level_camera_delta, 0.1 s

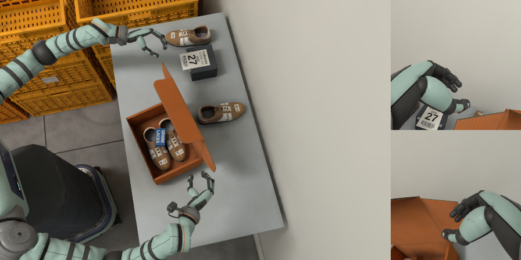R 3 1013 175, -22 44 87, 97 4 23, 25, tips 13 21 104, 17 58 106, 3 58 106. L -123 958 593, 69 46 -56, -69 17 -70, 25, tips 13 -20 104, 18 -58 105, 4 -58 105. Base. Camera 1266, 0 95 31, 100 0 0

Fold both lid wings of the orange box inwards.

R544490496505506500501t500500500i500500500m500500500 L490526518485505506499t500500500i501500500m500501500 B500500500
